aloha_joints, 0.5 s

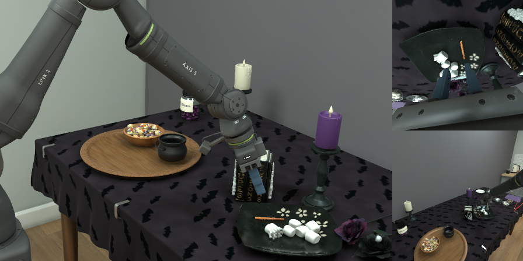R joints 16 42 87 -16 30 32, 621 -202 875, 32 -23 -92, 58 81 0, 31. Camera -260 -1036 1486, 59 72 -37, 79 -62 4
[0.276, 0.729, 1.519, -0.279, 0.525, 0.560, 0.28]

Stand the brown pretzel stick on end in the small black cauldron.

[0.250, 0.851, 1.484, -0.403, 0.432, 0.742, 0.28]
